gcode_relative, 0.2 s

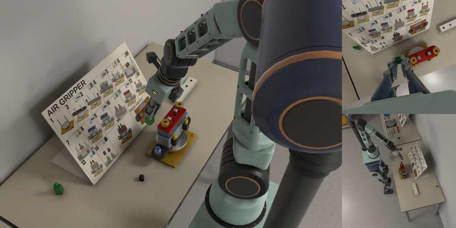R 370 -157 249, 35 -5 -94, -16 -99 -1, 12. Base. Camera -64 504 1054, 34 -61 -72, -87 -50 1

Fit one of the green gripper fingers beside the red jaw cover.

G91 G1 X-14.7 Y-40.4 Z-1.9 A0.5 B0.0 C4.5 S7.1
